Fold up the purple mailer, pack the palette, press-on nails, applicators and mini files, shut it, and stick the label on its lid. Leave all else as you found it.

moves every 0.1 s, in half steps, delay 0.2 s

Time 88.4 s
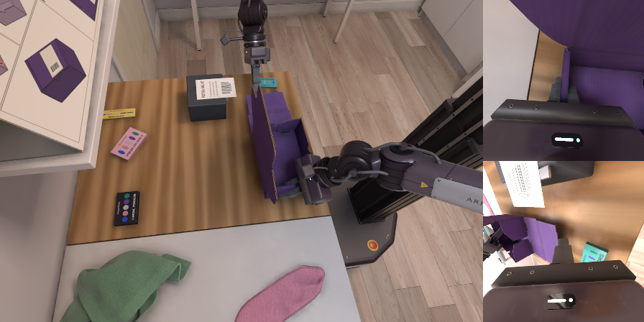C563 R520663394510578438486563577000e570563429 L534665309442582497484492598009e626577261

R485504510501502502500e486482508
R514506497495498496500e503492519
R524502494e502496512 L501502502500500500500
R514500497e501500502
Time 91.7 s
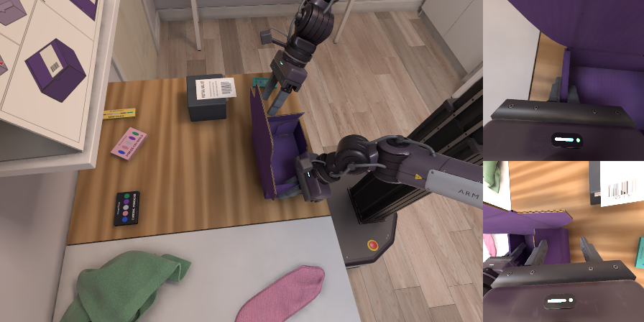C563 R524641361461586467484529594072e595561446 L534665309443582491484500599009e623577263

R507532471501500506500
R506536474503500505500
R505538479506500506494
R504534491514500506500
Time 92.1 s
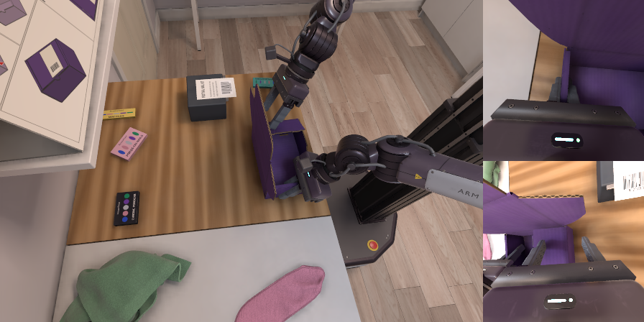C563 R525647356457584468484528595072e596565442 L534665309443582490484500599009e623577263

R501528502526500506490
R500522509532500505500
R499516512530500504500
R499512512520500503500
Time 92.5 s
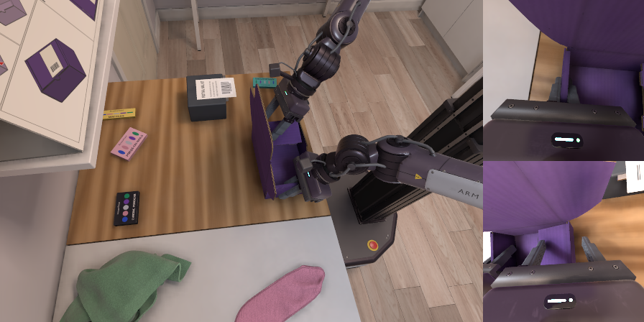C563 R526654353453585477483516597073e595569435 L534665309443582491484500599009e623577263

R499508507512500501500
hold
hold
R501510502499500503460e491498500
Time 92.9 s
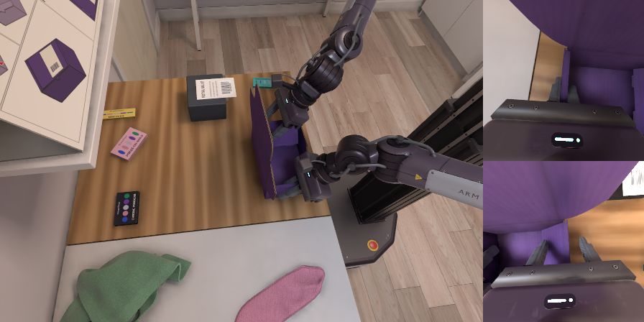C563 R526657355451587491483501599063e592571432 L534665309443582491484500599009e623577263

R500520504499500507460
R500524504499500507460
R501522502499500507500
R501520502500500509500
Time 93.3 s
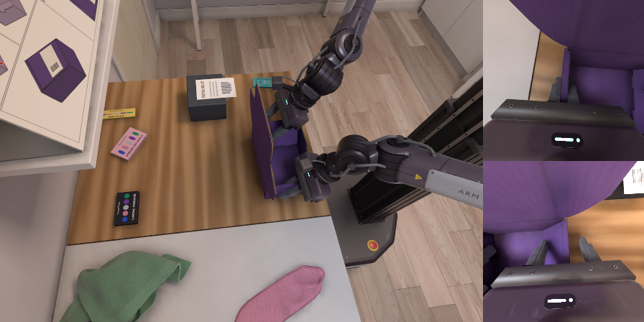C563 R526659355449585491483500599063e590570431 L534665309443582491484500599009e623577263

R499516503499500507460
R499510503500500504461
hold
hold
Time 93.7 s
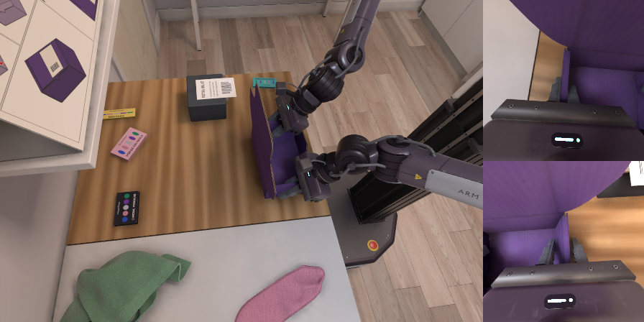C563 R526663355444582489482501598026e590571429 L534665310443582491484500599009e623578264

hold
R500508504504500500500
hold
hold
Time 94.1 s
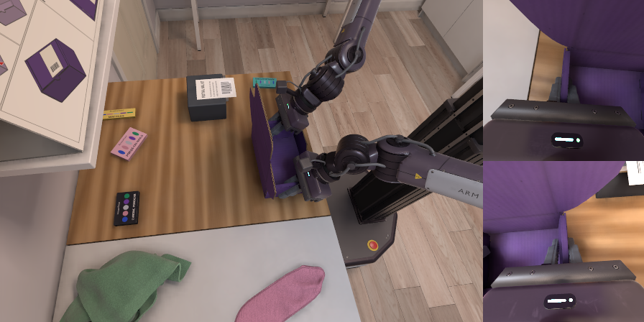C563 R525663356443582489483501599015e590571430 L534665310443582491484500599009e623578264

hold
hold
R502516495499498498506
R502526495
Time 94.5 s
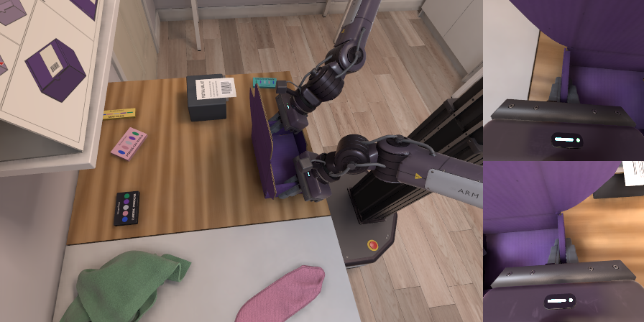C563 R525663357443582491484500599009e590571430 L534665310443582491484500599009e623578264

R502534495
R502538495499498498506
R502532495
R502530495
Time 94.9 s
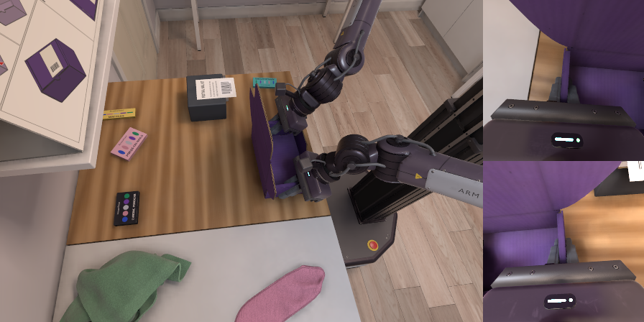C563 R525665356444582491484500599010e590572428 L534665310443582491483500599009e623577264

hold
hold
hold
R500520496497498504490
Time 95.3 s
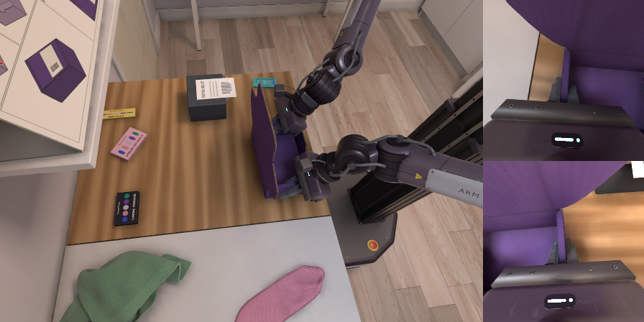C563 R526666356445583491484500599010e590572428 L534665310443582491483500599009e623577264

R500512496
R503504496 L502508499
R506498499 L506506499
R523496501 L523506501
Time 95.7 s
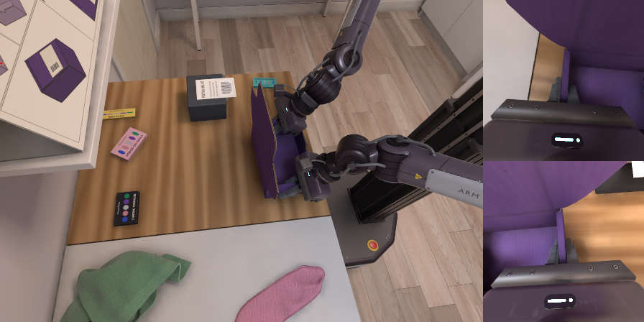C563 R526666357445583491484500599009e590572428 L534665310443582491483500599009e623578264

R540496503 L540506503
R538496502 L538506502
R521496500e497496504 L522506502
hold
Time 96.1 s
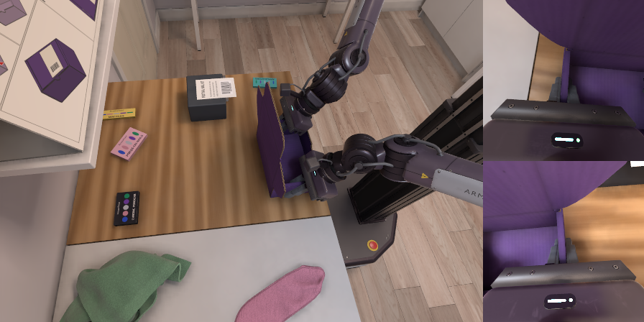C563 R531666357445583491484500599009e592572430 L538665310443582491484500599009e625577262

hold
hold
hold
hold
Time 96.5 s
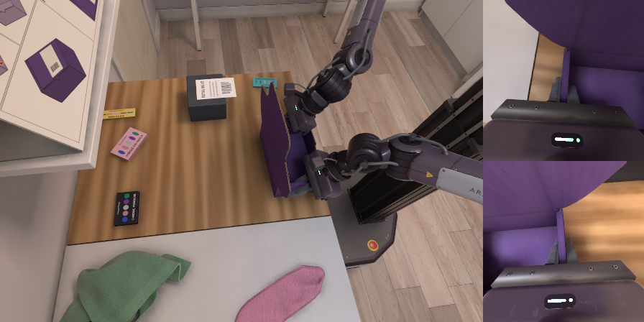C563 R532666357445583491484500599009e592571431 L540665310443582491484500599009e626577262

hold
B503497504
B510490516
B520481533
B530472549
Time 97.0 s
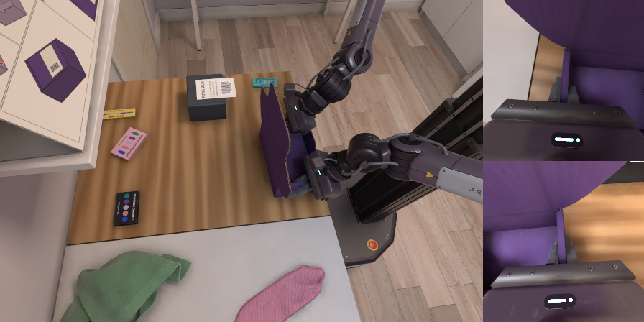C563 R531665357445583491483500599009e592571431 L540665310443582490483500598009e626577263

B537466559
B541463564
B540464563
R503498496 L501506497 B536468557
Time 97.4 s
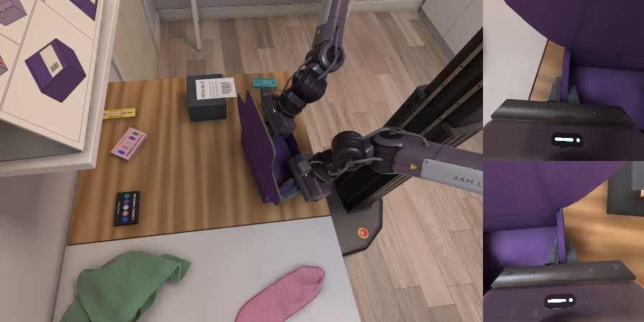C563 R515665352447583482468500595009e567571434 L530665307445582481467500594009e624577272

B529475546
B519483532
B508492515
hold
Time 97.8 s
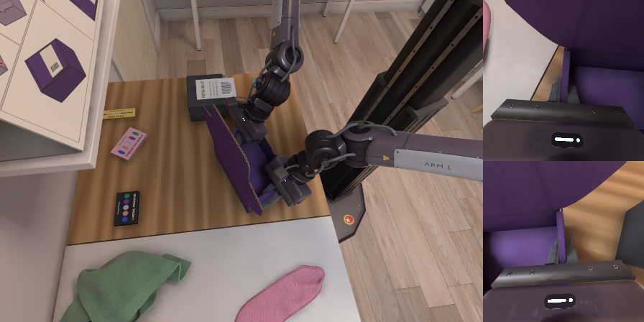C563 R497666344451583474453500588009e534571432 L520665302450582473452500588009e619577283

hold
hold
hold
hold
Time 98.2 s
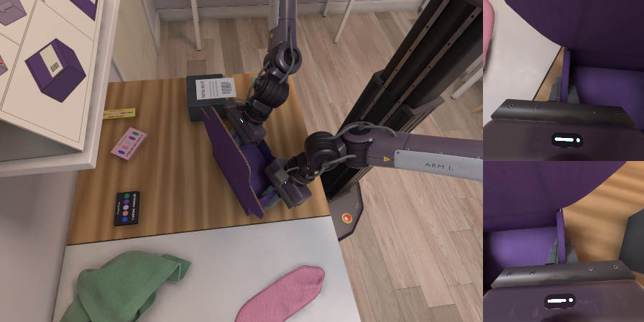C563 R498665342451583473452500588009e529571432 L521665301449581472452500588009e618577284

R497500499497498504500
hold
hold
R502498499500500500500 L502498499
